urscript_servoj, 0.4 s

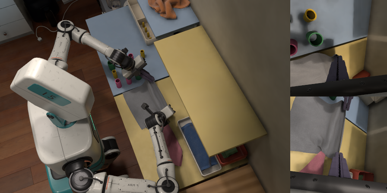R joints 80 28 -97 109 51 -54 -8, 500 36 70, 44 44 -78, 85 7 51, 2. L joints 66 71 -80 125 -125 56 -28, 486 246 72, 53 -21 -82, 85 7 53, 2. Torso joints 301. Base. Camera 267 -600 1515, 9 46 -88, 93 -35 -9
servoj([1.4018, 0.4909, -1.6845, 1.9061, 0.8825, -0.9340, -0.1415]) # right
rq_move(251) # right
servoj([1.1515, 1.2471, -1.3931, 2.1848, -2.1789, 0.9717, -0.4914]) # left
rq_move(250) # left
set_torso([0.301])
set_base([0.000, 0.000, 0.0000])

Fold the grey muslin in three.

servoj([1.3602, 0.5117, -1.6948, 2.0325, 0.7330, -1.0016, -0.0287]) # right
rq_move(255) # right
servoj([1.0887, 1.2988, -1.4095, 2.3202, -2.3555, 0.9974, -0.3548]) # left
rq_move(255) # left
set_base([0.000, 0.000, -0.0003])
